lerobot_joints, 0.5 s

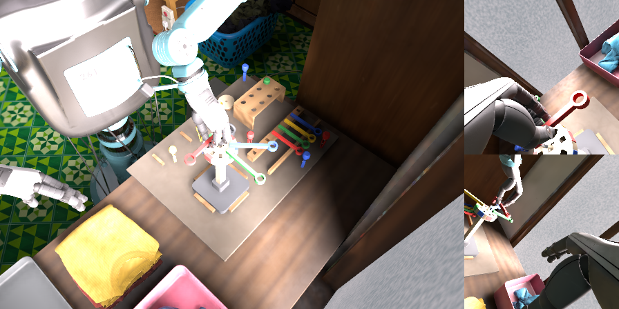R joints 58 86 -33 124 101 -50 -3, 447 -283 353, 26 22 -94, 72 61 34, 96, tips 15 -12 123, 21 106 124, 4 106 125. L joints 121 20 -101 101 77 -81 91, 516 46 313, -3 -4 -100, -99 -14 4, 5, tips 15 -37 124, 21 -57 126, 4 -57 125. Torso joints 320. Base. Camera 879 -238 991, -37 37 -85, 68 73 2
{"right_j1.pos": 58.0, "right_j2.pos": 86.1, "right_j3.pos": -32.5, "right_j4.pos": 124.1, "right_j5.pos": 100.9, "right_j6.pos": -50.2, "right_j7.pos": -2.6, "right_grip.pos": 100, "right_thumb_x.pos": 15.0, "right_thumb_y.pos": -12.0, "right_thumb_z.pos": 123.1, "right_index_x.pos": 21.2, "right_index_y.pos": 105.6, "right_index_z.pos": 124.2, "right_middle_x.pos": 4.1, "right_middle_y.pos": 106.3, "right_middle_z.pos": 125.3, "left_j1.pos": 120.8, "left_j2.pos": 20.4, "left_j3.pos": -101.4, "left_j4.pos": 101.3, "left_j5.pos": 76.7, "left_j6.pos": -80.5, "left_j7.pos": 91.2, "left_grip.pos": 5, "left_thumb_x.pos": 15.2, "left_thumb_y.pos": -37.0, "left_thumb_z.pos": 124.1, "left_index_x.pos": 20.7, "left_index_y.pos": -56.6, "left_index_z.pos": 125.7, "left_middle_x.pos": 4.4, "left_middle_y.pos": -57.4, "left_middle_z.pos": 125.0, "t1.pos": 319.7, "forward.pos": 0.0, "left.pos": 0.0, "turn_left.pos": 0.0}

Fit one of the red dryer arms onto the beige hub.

{"right_j1.pos": 57.7, "right_j2.pos": 86.2, "right_j3.pos": -32.7, "right_j4.pos": 124.1, "right_j5.pos": 101.0, "right_j6.pos": -49.8, "right_j7.pos": -2.8, "right_grip.pos": 100, "right_thumb_x.pos": 15.0, "right_thumb_y.pos": -12.0, "right_thumb_z.pos": 123.1, "right_index_x.pos": 21.2, "right_index_y.pos": 105.6, "right_index_z.pos": 124.3, "right_middle_x.pos": 4.0, "right_middle_y.pos": 106.3, "right_middle_z.pos": 125.3, "left_j1.pos": 116.9, "left_j2.pos": 16.5, "left_j3.pos": -103.1, "left_j4.pos": 99.6, "left_j5.pos": 72.7, "left_j6.pos": -76.2, "left_j7.pos": 91.5, "left_grip.pos": 0, "left_thumb_x.pos": 17.0, "left_thumb_y.pos": -52.6, "left_thumb_z.pos": 118.6, "left_index_x.pos": 20.1, "left_index_y.pos": -45.6, "left_index_z.pos": 121.7, "left_middle_x.pos": 4.6, "left_middle_y.pos": -52.6, "left_middle_z.pos": 123.0, "t1.pos": 321.2, "forward.pos": 0.0, "left.pos": 0.0, "turn_left.pos": 0.0}
